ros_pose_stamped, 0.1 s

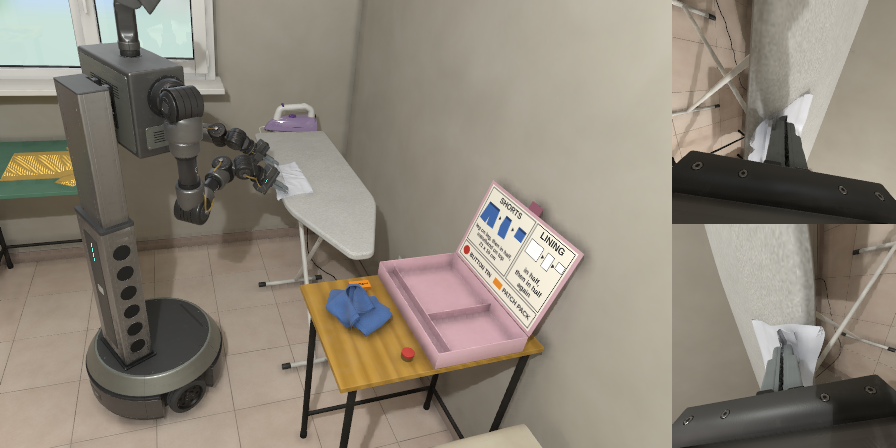R 521 -219 101, 78 -25 -58, -55 18 -82, 2. L 638 -20 101, 69 -43 -58, 49 -30 82, 2. Base. Camera -648 -1544 1049, 64 56 -53, 70 -71 9
right_pose: {position: {x: 0.5208, y: -0.2186, z: 0.1008}, orientation: {x: -0.523, y: 0.717, z: -0.372, w: 0.271}}
right_gripper: {position: 0.0021}
left_pose: {position: {x: 0.6378, y: -0.0203, z: 0.1007}, orientation: {x: 0.775, y: 0.433, z: 0.223, w: 0.403}}
left_gripper: {position: 0.0021}
base: {forward: 0.0000, left: 0.0000, turn_left: 0.000}

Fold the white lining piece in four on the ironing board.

right_pose: {position: {x: 0.5190, y: -0.2179, z: 0.0947}, orientation: {x: -0.523, y: 0.717, z: -0.373, w: 0.271}}
right_gripper: {position: 0.0002}
left_pose: {position: {x: 0.6345, y: -0.0180, z: 0.0946}, orientation: {x: 0.775, y: 0.433, z: 0.224, w: 0.403}}
left_gripper: {position: 0.0000}
